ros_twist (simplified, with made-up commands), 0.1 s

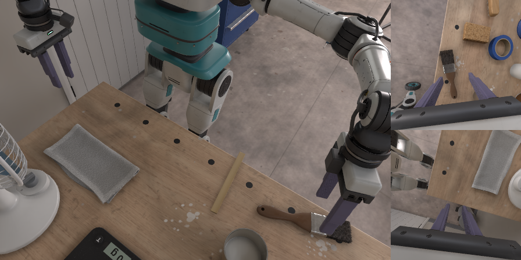R 467 -84 115, 0 0 -100, 99 15 0, 38. L 397 669 103, 17 8 -98, 92 33 19, 80. Camera 769 559 665, -53 -33 -78, -57 82 5

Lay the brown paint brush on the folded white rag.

right_twist: {linear: {x: 0.000, y: 0.000, z: 0.000}, angular: {x: 0.00, y: 0.00, z: 0.00}}
right_gripper: {position: 0.038}
left_twist: {linear: {x: -0.048, y: 0.052, z: -0.097}, angular: {x: -0.18, y: 0.17, z: 0.11}}
left_gripper: {position: 0.080}
